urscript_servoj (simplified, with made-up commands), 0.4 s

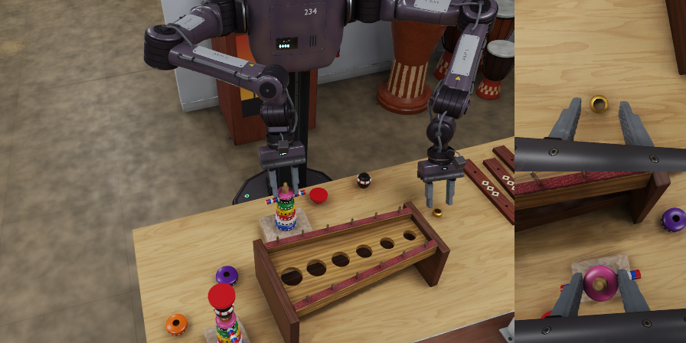R joints 104 32 -105 101 -69 -13 -26, 568 -100 166, 43 3 -90, 8 -100 0, 42. L joints 95 62 -117 98 -48 -15 -55, 564 332 50, 42 2 -91, 4 -100 0, 46. Torso joints 714. Base. Camera 1420 -218 1085, -71 4 -70, 10 99 -5
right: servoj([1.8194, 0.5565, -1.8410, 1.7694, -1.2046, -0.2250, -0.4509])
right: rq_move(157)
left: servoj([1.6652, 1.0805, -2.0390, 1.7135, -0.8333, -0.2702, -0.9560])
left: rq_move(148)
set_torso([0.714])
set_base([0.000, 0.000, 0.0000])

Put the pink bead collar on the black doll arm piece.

right: servoj([1.8151, 0.5521, -1.8424, 1.7652, -1.2021, -0.2272, -0.4514])
right: rq_move(115)
set_base([0.000, 0.000, -0.0001])
